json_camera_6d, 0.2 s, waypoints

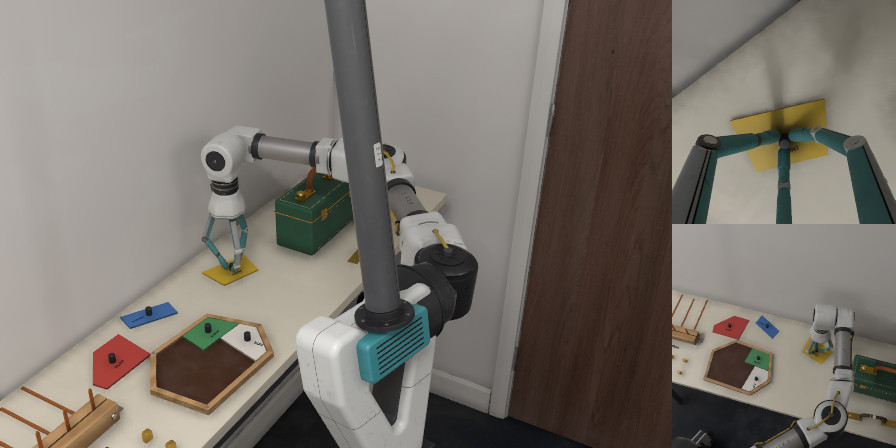R -249 98 1888, 0 86 51, 100 4 -6, 13, tips 0 -12 199, 12 7 200, -12 7 199. Base. Camera 1861, 0 -86 -51
{"arm": {"position": [-0.249, 0.098, 1.888], "rotation": [0.073, -0.505, 0.860, 0.997, 0.037, -0.063], "gripper": 0.013, "thumb": [0.000, -0.012, 0.199], "index": [0.012, 0.007, 0.200], "middle": [-0.012, 0.007, 0.199]}, "base": [0.000, 0.000, 0.000]}

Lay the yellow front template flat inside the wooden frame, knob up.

{"arm": {"position": [-0.249, 0.098, 1.888], "rotation": [0.073, -0.505, 0.860, 0.997, 0.037, -0.063], "gripper": 0.000, "thumb": [0.000, -0.009, 0.199], "index": [0.008, 0.004, 0.199], "middle": [-0.009, 0.005, 0.198]}, "base": [0.000, 0.000, 0.000]}
